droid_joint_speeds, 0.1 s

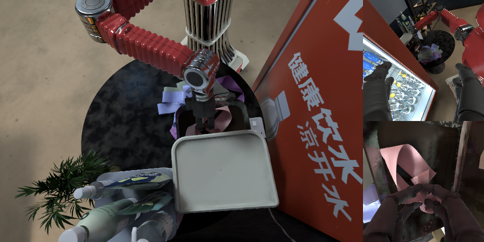R joints 20 102 -12 105 -96 78 -120, 451 -604 935, 23 -24 -94, 67 -67 33, 0, tips 19 -8 145, 18 6 145, -18 9 146, -18 -9 146. L joints 117 37 -47 91 -48 88 -128, 403 66 1338, -4 -82 -57, -89 29 -36, 126, tips 18 74 147, 18 -74 147, -18 -74 147, -18 74 147. Torso joints 328. Camera 548 -728 1557, -26 12 -96, 76 64 -12

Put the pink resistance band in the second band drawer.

[0.00, 0.00, 0.00, 0.00, 0.00, 0.00, 0.00, 0.81, 0.000, 0.000, 0.000, 0.000, 0.000, 0.000, 0.000, 0.029, -0.003, 0.000, -0.017, -0.005, 0.00, 0.00, 0.00, 0.00, 0.00, 0.00, 0.00, 0.00, 0.000, 0.000, 0.000, 0.000, 0.000, 0.000, 0.000, 0.000, 0.000, 0.000, 0.000, 0.000, 0.000]
